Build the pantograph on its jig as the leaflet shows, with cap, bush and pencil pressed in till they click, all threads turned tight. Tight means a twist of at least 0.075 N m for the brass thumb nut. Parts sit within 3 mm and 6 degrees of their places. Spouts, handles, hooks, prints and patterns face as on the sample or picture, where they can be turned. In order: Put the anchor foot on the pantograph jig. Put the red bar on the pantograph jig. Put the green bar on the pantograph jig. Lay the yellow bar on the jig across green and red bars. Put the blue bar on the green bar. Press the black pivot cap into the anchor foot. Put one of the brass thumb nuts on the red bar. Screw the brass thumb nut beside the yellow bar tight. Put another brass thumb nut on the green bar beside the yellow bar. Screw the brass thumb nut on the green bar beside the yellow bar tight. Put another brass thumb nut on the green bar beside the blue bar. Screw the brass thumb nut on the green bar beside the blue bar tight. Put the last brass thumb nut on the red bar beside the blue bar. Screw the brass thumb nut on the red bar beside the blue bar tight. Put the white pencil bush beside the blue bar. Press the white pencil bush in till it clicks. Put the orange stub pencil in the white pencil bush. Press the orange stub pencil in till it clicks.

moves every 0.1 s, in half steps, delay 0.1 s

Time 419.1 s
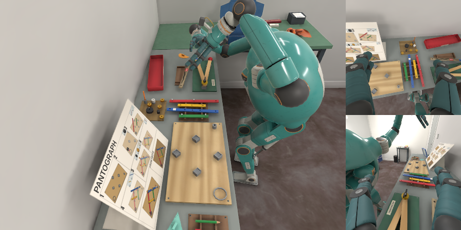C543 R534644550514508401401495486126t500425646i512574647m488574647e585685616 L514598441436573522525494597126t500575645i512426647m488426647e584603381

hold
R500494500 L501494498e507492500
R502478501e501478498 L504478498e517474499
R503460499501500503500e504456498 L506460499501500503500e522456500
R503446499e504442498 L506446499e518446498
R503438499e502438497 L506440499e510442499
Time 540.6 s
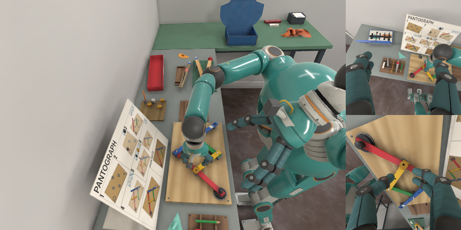C543 R509674370505598517405500531038t500472646i512527647m488527647e531620430 L529591317432574500494494600126t500575645i512426647m488426647e622589285

R501534498
R501536498500502500500
R500534500
R500530500
R500522500
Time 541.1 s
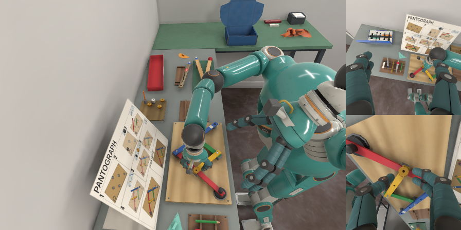C543 R509683370505598517405500532038t500472646i512527647m488527647e531625430 L529591317432574500494494600126t500575645i512426647m488426647e622589285

R500512500
R500504500
hold
Rt500505500i500496500m500495500
Ri500495500m500494500
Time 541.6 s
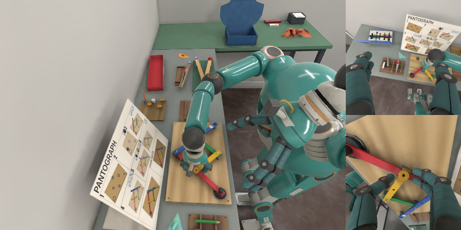C543 R509685370505598517405500532036t500473646i512526647m488526647e531626430 L529591317432574500494494600126t500575645i512426647m488426647e622589285

R500500500t500505500i500495500m500494500
Rt500505500i500495500m500494500
Rt500505500i500495500m500494500
Rt500505500i500495500m500494500
Rt500505500i500495500m500494500
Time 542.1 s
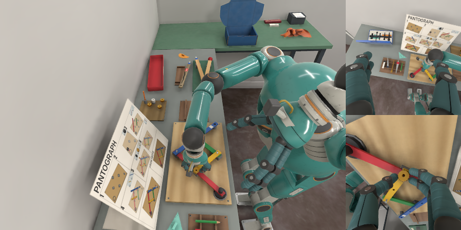C543 R509685370505598517405500532020t500481646i512519647m488518647e531626430 L529591317432574500494494600126t500575645i512426647m488426647e622589285

Rt500501500i500495500m500499499
Ri500498500m500499499
Rt500506498i500497499m500494498
Rt500510497i500495498m500491498
hold
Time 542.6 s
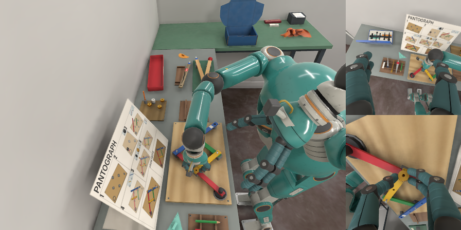C543 R509685370505598517405500532016t500482646i512516647m488517647e531626430 L529591317432574500494494600126t500575645i512426647m488426647e622589285

Rt500509497i500495498
Rm500491497
Rm500490496
Rt500508497m500488496
Rt500509496i500497499m500488495
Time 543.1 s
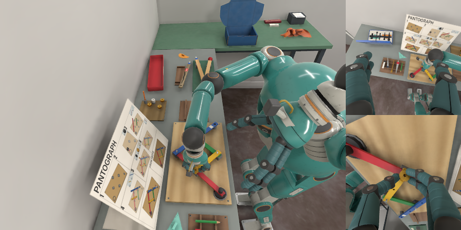C543 R509685370505598517405500532013t500484645i512513645m488517647e531626430 L529591317432574500494494600126t500575645i512426647m488426647e622589285

Rt500510496m500488495
R500494500i500497499
R500484500
R499462504497498501500m500488496e494472513
R502448511492498504500
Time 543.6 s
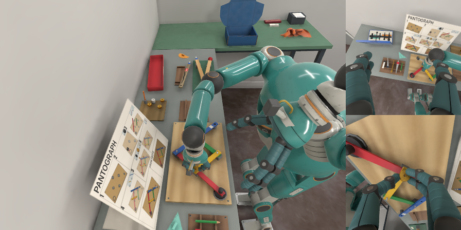C543 R509681370505599516405500531012t500485645i512513645m488516647e530623431 L529591317432574500494494600126t500575645i512426647m488426647e622589285

R503454524483496508500
R506470538475494512500
R509484549468494515500
R511494555462492518500
R513502561459490519500
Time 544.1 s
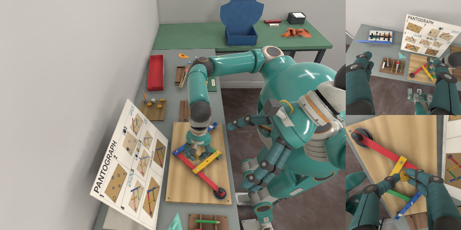C543 R510674380492599491404494527012t500485645i512513645m488516647e521621459 L529591317432574501494494600126t500575645i512426647m488426647e622589285

R515510565456488519500e494530654
R515520565455488521500
R514526552463492516500
R511530538475494510500
R505522518486496503500
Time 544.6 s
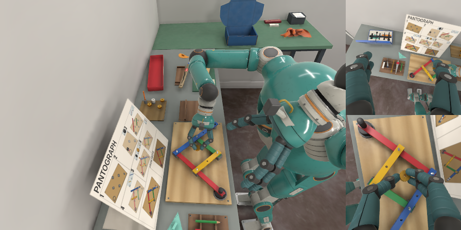C543 R513679394479588457403487521012t500485645i512513645m488516647e523631493 L529591317432574501494494600126t500575645i512426647m488426647e622589285

R501514506
R500506500
hold
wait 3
R500502500
R502508501499500502500
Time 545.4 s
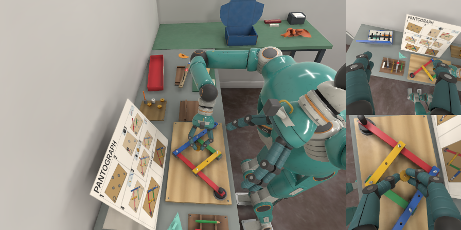C543 R514681394479587455403488521012t500485645i512513645m488516647e524633495 L529591317432574500494494600126t500575645i512426647m488426647e622589285

R502518501m500487495
R502526501
R500530500
R500532500
R500530500
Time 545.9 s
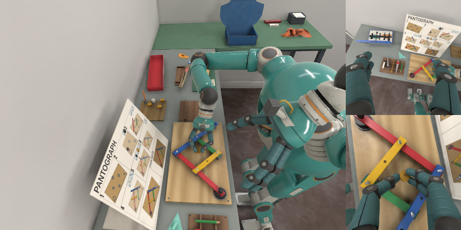C543 R514687394479587455403487521012t500485645i512513645m488516647e525638496 L529591317432574500494494600126t500575645i512426647m488426647e622589285

R500528500
R500520500
R500512500
hold
R500502500
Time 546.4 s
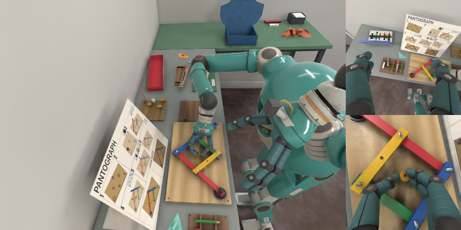C543 R514693394479586454403487521012t500485645i512513645m488516647e525641496 L529591317432574500494494600126t500575645i512426647m488426647e622589285

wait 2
Rt500504498i500499499m500494498
Rt500501500i500501500m500500501
R500500500t500499500i500502500m500502500
Rt500498500i500503500m500503500
Rt500497499i500504500m500504499
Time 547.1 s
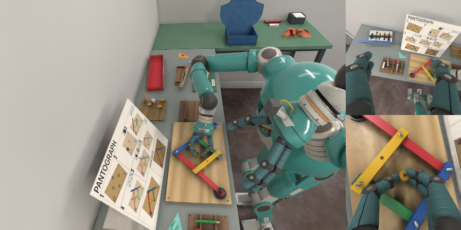C543 R514693394479587455403487521016t500483645i512515645m488517647e525641496 L529591317432574500494494600126t500575645i512426647m488426647e622589285

Rt500492500i500508501m500508500
Rt500490500i500511501m500510500
Rt500492501m500507500
hold
Rt500498500i500503500
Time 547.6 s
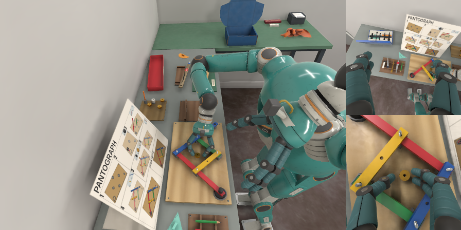C543 R514693394479587455403487521036t500473646i512526646m488527647e525641496 L529591317432574500494494600126t500575645i512426647m488426647e622589285

hold
Rt500499500
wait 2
R502490504e498484503
R505478511
R506468513
R507462512
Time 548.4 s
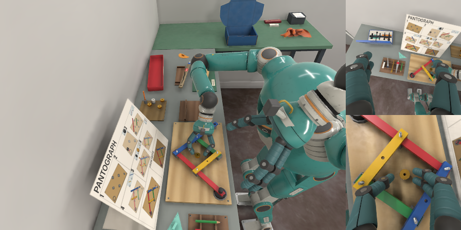C543 R514689396479586455403487521038t500472646i512527646m488528647e525637498 L529591317432574500494494600126t500575645i512426647m488426647e622589285

R505450511
R503442509
R503450507
R501466506
R502482504
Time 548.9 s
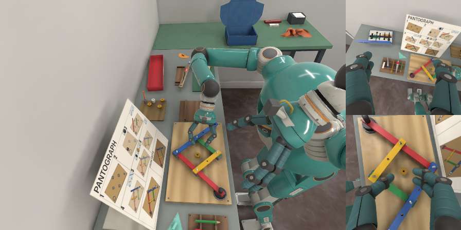C543 R516677398479586454403487521038t500472646i512527646m488528647e525630500 L529591317432574500494494600126t500575645i512426647m488426647e622589285

hold
hold
hold
R498500499503494499500t500501500m500499500
R498500496506484499500t500505499i500497499m500497499
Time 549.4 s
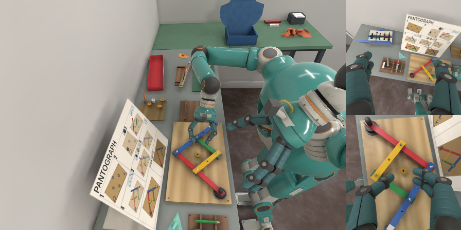C543 R516675398480587455403487519038t500472646i512527646m488528647e525629500 L529591317432574500494494600126t500575645i512426647m488426647e622589285

R494500494512462496500t500503500i500497500m500497500
R493500493519440496500t500502500i500498500m500498500
R490498489525424498500t500506498i500496499m500495499
R492498487531412501500t500501500i500500501m500499500
R493500486530406505500t500504499i500497499m500497499
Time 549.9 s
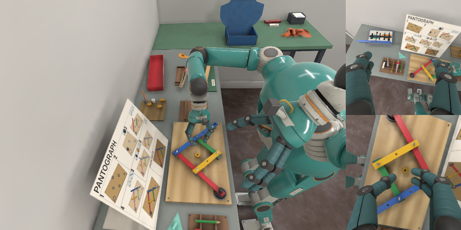C543 R514675397504595469408492462028t500478644i512524646m488523646e522626488 L529591317432574500494494600126t500575645i512426647m488426647e622589285

R493500486528406511500t500498501i500499501m500500501e488474416
R494502487526408519500t500502500i500498500m500498500e494472422
R495504489522412521500t500498501i500500501m500501501e498478434
R497514491517428518500e500488452
R497518493510448514500
